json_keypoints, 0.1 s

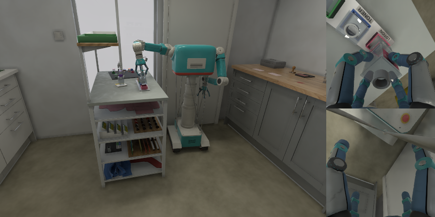R 130 -214 580, -1 0 -100, 98 -21 -1, 126, tips 0 -73 123, 72 0 123, 0 72 123, -72 0 123. L -385 546 987, -12 -15 -98, 12 -98 14, 39, tips 0 27 123, 26 0 123, 0 -26 123, -27 0 123. Base. Camera -1876 575 1356, 90 -13 -42, -13 -99 2
{"right": {"points": [131.2, -214.1, 699.5, 58.9, -199.1, 580.0, 201.7, -229.7, 579.0], "thumb": [0.0, -72.6, 123.2], "index": [72.4, 0.0, 123.3], "middle": [0.0, 72.4, 123.3], "ring": [-72.4, 0.0, 123.3]}, "left": {"points": [-370.6, 564.4, 1104.5, -381.0, 517.2, 990.8, -388.2, 575.1, 982.7], "thumb": [0.0, 26.6, 122.6], "index": [25.5, 0.0, 122.7], "middle": [0.0, -25.7, 122.9], "ring": [-26.7, 0.0, 122.6]}, "base": [0.0, 0.0, 0.000]}

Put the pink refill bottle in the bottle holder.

{"right": {"points": [131.4, -214.1, 699.5, 59.0, -199.1, 580.0, 201.8, -229.7, 578.9]}, "left": {"points": [-370.7, 564.4, 1102.4, -382.1, 524.5, 987.7, -387.5, 567.9, 981.6], "thumb": [0.0, 16.0, 118.1], "index": [10.0, 0.0, 117.0], "middle": [0.0, -9.1, 115.6], "ring": [-11.0, 0.0, 116.3]}}
